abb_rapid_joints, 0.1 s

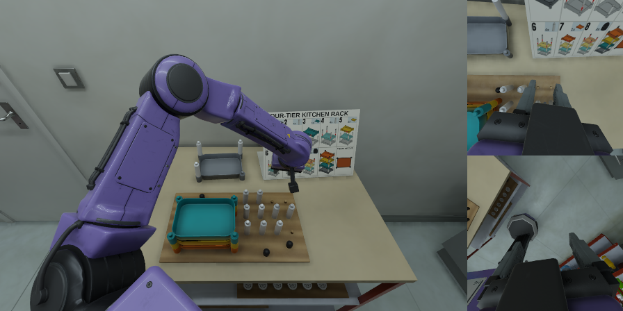R joints 165 -15 -52 100 52 -99 -23, 372 -454 475, 0 0 -100, 0 -100 0, 94. L joints 127 18 29 94 -69 -53 107, 614 215 191, 40 22 -89, 48 -88 0, 38. Torso joints 834. Base. Head 38 44. Camera 115 50 734, 57 44 -69, 61 -79 0
T_ROB_R: MoveAbsJ [164.8,-15.4,-51.8,100.5,52.0,-99.1,-22.8], vmax, fine, tool0;
T_ROB_R: g_MoveTo 94.0;
T_ROB_L: MoveAbsJ [127.0,18.2,29.2,94.1,-69.2,-52.8,106.9], vmax, fine, tool0;
T_ROB_L: g_MoveTo 37.6;
Set_torso [833.6];
Set_base [0.0,0.0,0.0];
Set_head [37.6,43.6];

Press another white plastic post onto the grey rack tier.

T_ROB_R: MoveAbsJ [164.8,-15.3,-51.8,100.3,52.0,-99.3,-22.7], vmax, fine, tool0;
T_ROB_L: MoveAbsJ [123.9,10.6,30.5,95.1,-69.6,-51.2,115.3], vmax, fine, tool0;
Set_torso [832.8];
Set_base [-0.1,0.0,0.0];
Set_head [37.5,43.6];
